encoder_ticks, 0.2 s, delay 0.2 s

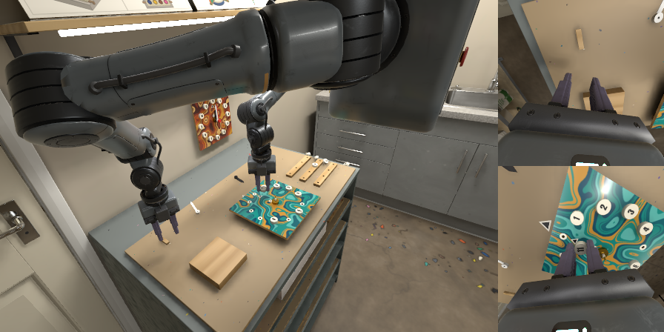R joints 68 11 -106 94 -72 -23 49, 349 -10 90, -1 0 -100, -83 -55 1, 23. L joints 83 50 -121 93 -55 -6 -69, 451 338 104, 0 0 -100, -36 -93 0, 36. Torso joints 767. Base. Camera -86 584 633, 55 -66 -52, -79 -61 -7
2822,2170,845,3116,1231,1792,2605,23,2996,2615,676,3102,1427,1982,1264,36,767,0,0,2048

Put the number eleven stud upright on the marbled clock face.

2791,2068,878,2954,1228,1799,2739,0,2996,2615,676,3101,1428,1982,1263,36,768,0,0,2048
